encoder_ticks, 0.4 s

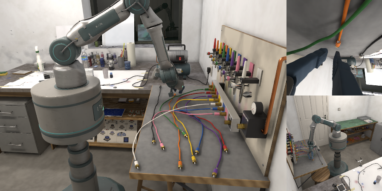R joints -9 55 109 -81 -48 35, 572 269 893, 19 77 -61, -90 38 21, 20. Torso joints 266. Base. Camera 545 -967 1363, -14 91 -38, 99 13 -4
1947,2672,3286,1132,1499,2451,20,266,0,0,2048

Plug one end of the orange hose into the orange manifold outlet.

1953,2664,3276,1127,1506,2446,20,266,0,0,2048
